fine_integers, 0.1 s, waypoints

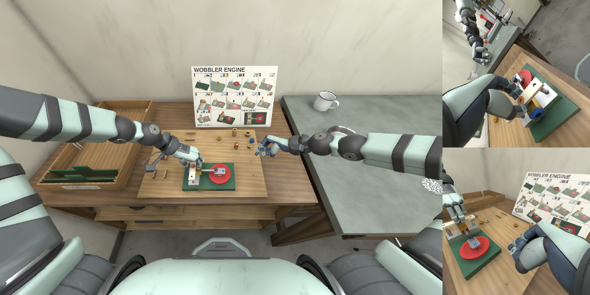R 444 -138 140, -25 67 -69, 94 35 0, 0, tips 18 37 68, 14 41 105, 5 37 62, -9 34 56. L 408 105 111, 3 -2 -100, -2 100 -2, 18, tips 13 -24 105, 20 -54 105, 5 -55 105, -8 -36 47. Base. Head 0 53. Camera 129 -1 595, 60 0 -80, 0 -100 0
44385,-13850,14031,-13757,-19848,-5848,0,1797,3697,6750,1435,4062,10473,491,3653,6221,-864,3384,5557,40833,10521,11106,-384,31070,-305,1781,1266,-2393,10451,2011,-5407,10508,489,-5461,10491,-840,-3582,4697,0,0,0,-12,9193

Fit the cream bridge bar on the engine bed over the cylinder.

44354,-13838,14026,-13734,-19908,-5838,0,1760,3713,6728,1438,3981,10481,528,3626,6267,-862,3384,5548,40818,10513,11084,-276,30974,-318,299,1421,-3420,10210,1959,-4916,10406,533,-5047,10331,-835,-3491,4772,-2,37,2,-72,9187
